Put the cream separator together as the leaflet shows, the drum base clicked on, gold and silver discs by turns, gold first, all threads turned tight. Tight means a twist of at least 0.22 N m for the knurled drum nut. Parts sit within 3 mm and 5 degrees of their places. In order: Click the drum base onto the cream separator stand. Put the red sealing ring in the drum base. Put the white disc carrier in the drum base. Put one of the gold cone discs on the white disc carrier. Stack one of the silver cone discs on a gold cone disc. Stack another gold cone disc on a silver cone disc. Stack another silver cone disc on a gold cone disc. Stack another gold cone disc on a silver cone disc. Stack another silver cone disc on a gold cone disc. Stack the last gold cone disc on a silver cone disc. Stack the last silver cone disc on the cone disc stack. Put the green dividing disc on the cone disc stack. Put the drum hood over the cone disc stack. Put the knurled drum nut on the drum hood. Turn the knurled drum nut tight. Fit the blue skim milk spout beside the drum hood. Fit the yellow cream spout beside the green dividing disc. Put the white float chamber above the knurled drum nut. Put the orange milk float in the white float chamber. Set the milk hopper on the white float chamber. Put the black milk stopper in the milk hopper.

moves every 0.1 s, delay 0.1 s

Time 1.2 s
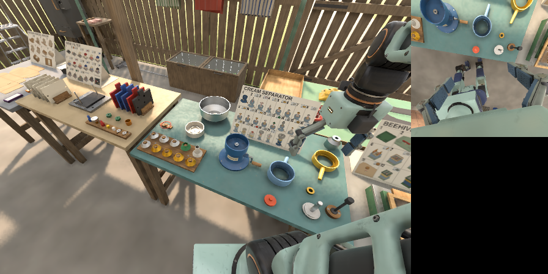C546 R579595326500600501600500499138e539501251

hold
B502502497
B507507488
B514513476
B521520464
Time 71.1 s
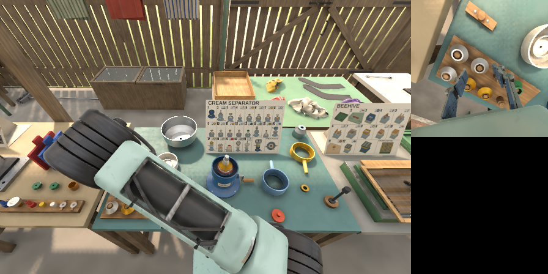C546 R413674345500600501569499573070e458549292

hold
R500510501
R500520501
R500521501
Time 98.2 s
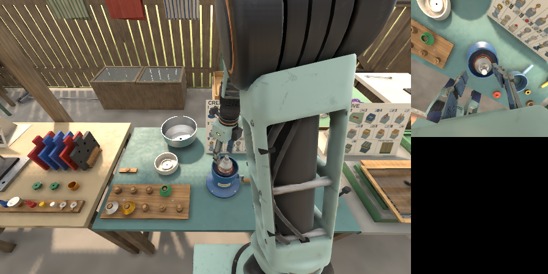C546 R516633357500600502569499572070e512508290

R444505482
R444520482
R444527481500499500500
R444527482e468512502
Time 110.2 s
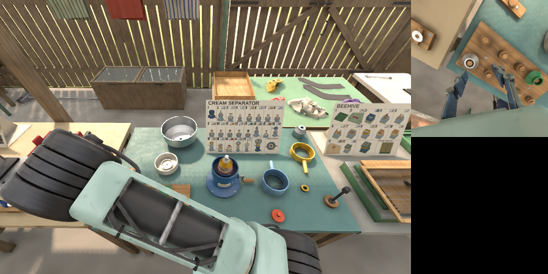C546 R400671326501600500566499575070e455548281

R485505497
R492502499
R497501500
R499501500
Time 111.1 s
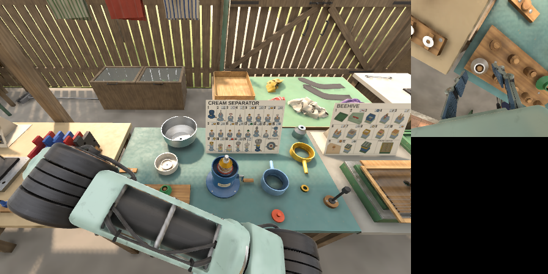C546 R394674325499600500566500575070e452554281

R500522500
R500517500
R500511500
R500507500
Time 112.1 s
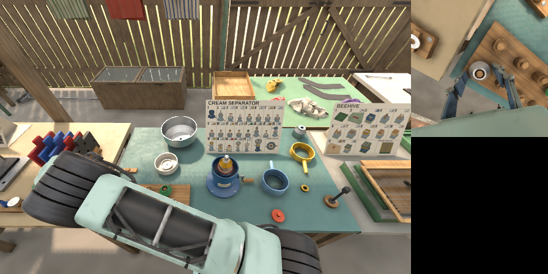C546 R394684325500600500566500575070e450560283

hold
hold
hold
hold
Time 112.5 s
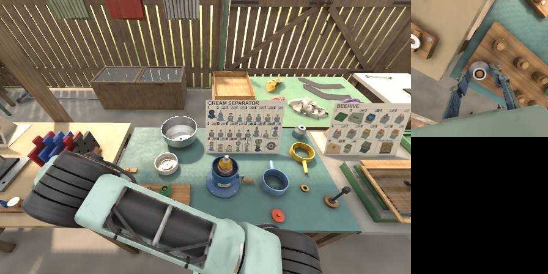C546 R394684325500600500566500575056e450560283

R500498500500500500494
R500489500
R501477500
R506465502
R514458504
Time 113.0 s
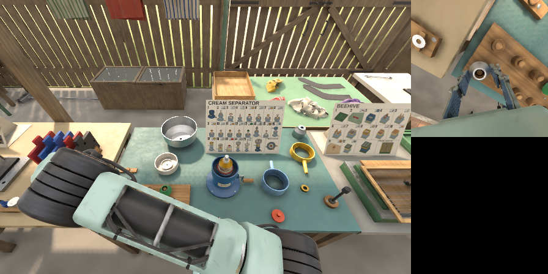C546 R394679325499600500566500575056e451556282

R531461508e520462495
R547468513
R557475515
R559480517500500499500
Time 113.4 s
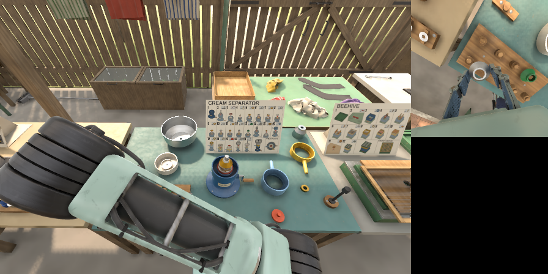C546 R407663328499600501566500575056e460540281

R560482517
R559482516
R559482516e530475504
R559482516e530478503
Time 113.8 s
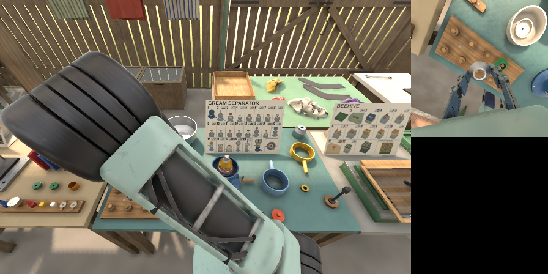C546 R433654335499600501566500575056e474525284

R560482516e531479503
R559482516
R558482516
R559482517
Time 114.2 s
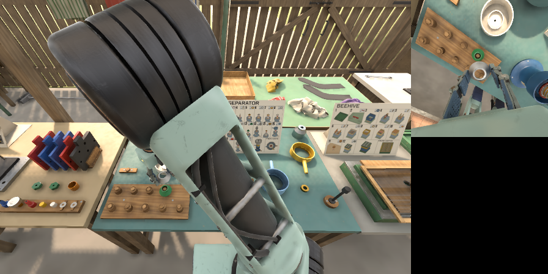C546 R459646342499600501566500575056e488515285

R559482517
R559482517
R559482516
R560483516
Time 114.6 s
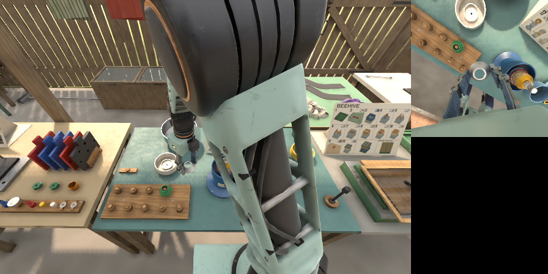C546 R484638349499600501566500575056e503509286

R558486517e518496502
R554490515e512498504
R544494513
R533498510
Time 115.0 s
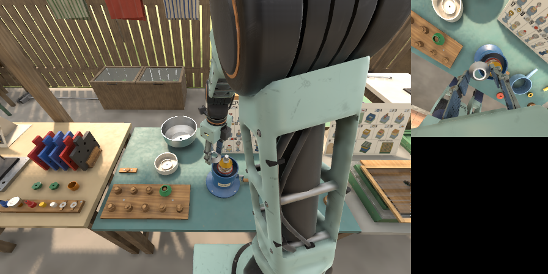C546 R510632355499600501566500575056e512507287

R521501506
R510501503
R504501501
hold
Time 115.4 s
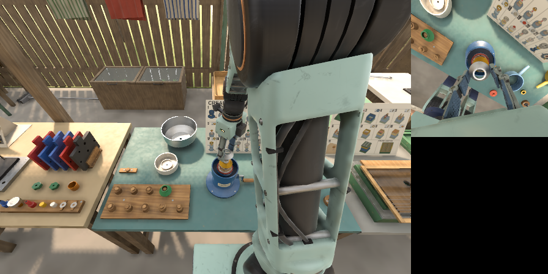C546 R520632358500600501566500575056e514507289

R501500500
hold
hold
hold
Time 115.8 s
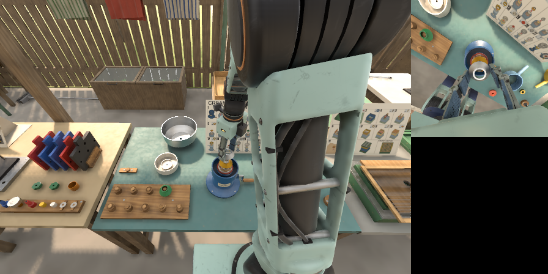C546 R521632358500600501566499575056e514507289

R500509500
R500518501
R500522501
R500521500
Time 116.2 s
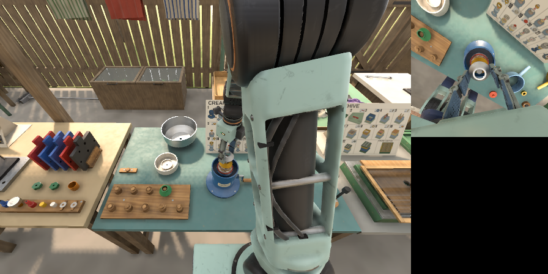C546 R521637358500600501566499575056e513508292

R500518499
R500515500
R500512500
R500509500
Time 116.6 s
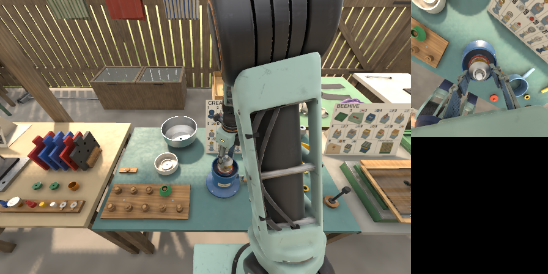C546 R521645358500600501566499575056e511511297

R500506500
R500503500
R500501500
hold
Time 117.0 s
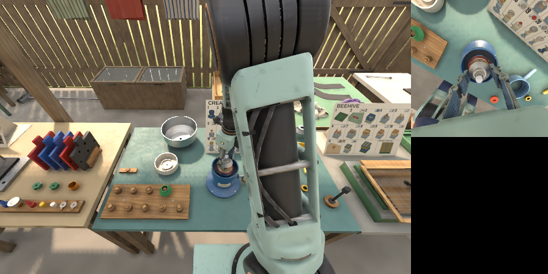C546 R521647358500600501566499575056e510512299

hold
R500501500500500500514
hold
hold
hold
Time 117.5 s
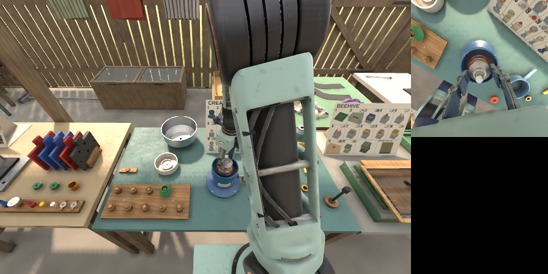C546 R521647358500600501566499575063e510512299

R500499500
hold
hold
R500499500
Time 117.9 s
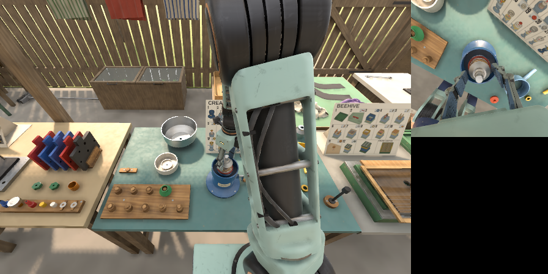C546 R521647358500600501566499575070e510512299

R499494500
R499486500
R496475499
R491464498
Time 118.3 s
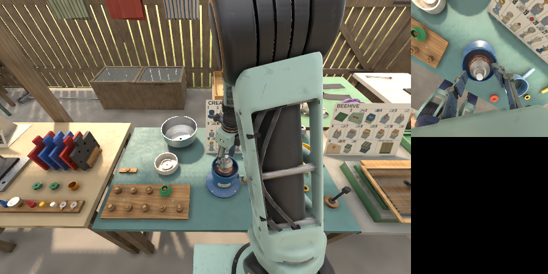C546 R520642358500600501566499575070e511511297

R480467495
R465481493
R454501491499501500500e484502493
R452521490
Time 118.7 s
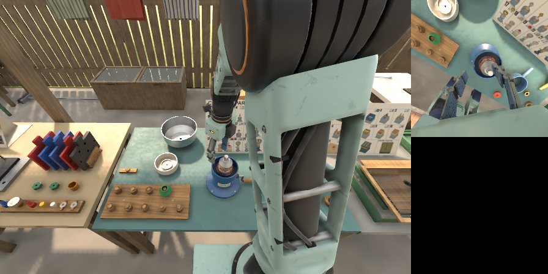C546 R509631356500600502566499575070e513506287

R453532490
R454534490
R454533490
R454533490
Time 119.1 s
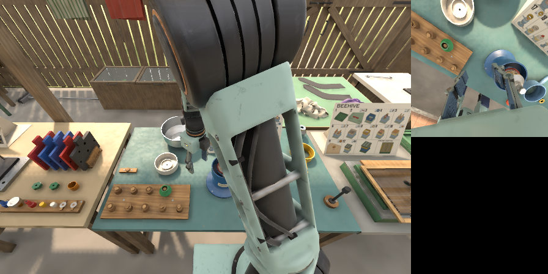C546 R488644352500600500566499575070e501511290

R453535490
R455534490e467522506
R455533489
R456531491501501501500
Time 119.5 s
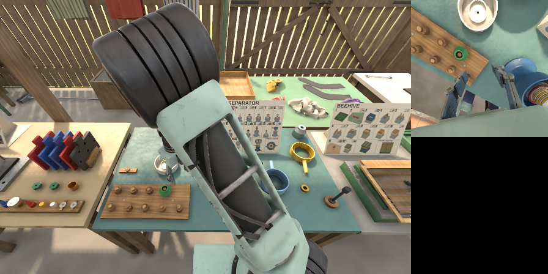C546 R468659347500600500566499575070e487520294

R461528492
R470522494
R480514496
R490507498
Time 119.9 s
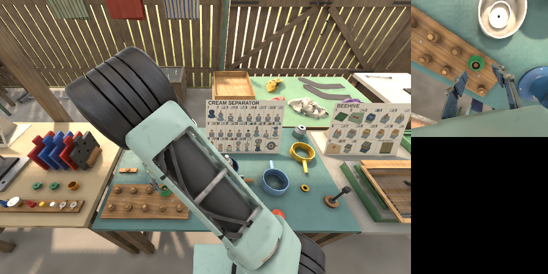C546 R453670345500600501567499574070e475530295

R495503499
hold
R499501500
hold
